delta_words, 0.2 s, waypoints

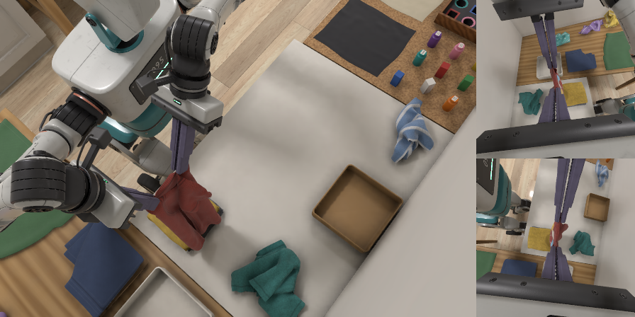R -239 691 176, 25 96 14, 79 -12 -60, 3. L -184 690 249, -26 81 -52, -80 12 59, 3. Base. Camera 1065, -9 93 35, 100 10 0

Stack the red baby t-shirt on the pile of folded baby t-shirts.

R left 2 down 1 away 1 close 1 L left 2 down 1 away 1 close 3 B500500500
